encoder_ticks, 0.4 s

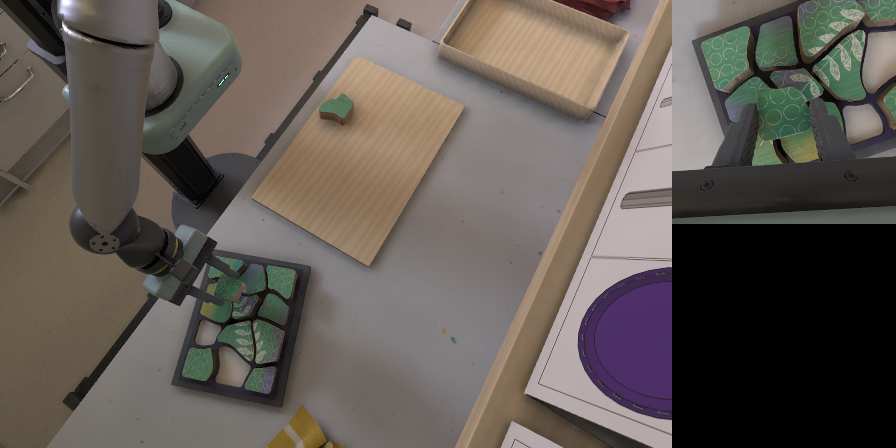R joints -6 40 -57 130 94 53 54, 431 -244 102, 49 6 -87, 12 -99 0, 41. Torso joints 528. Camera 673 -229 758, -20 26 -94, 85 53 -3
1983,2505,1398,3525,3113,2646,2667,41,528

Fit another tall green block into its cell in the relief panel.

2144,2580,1422,3408,3080,2758,2604,30,528
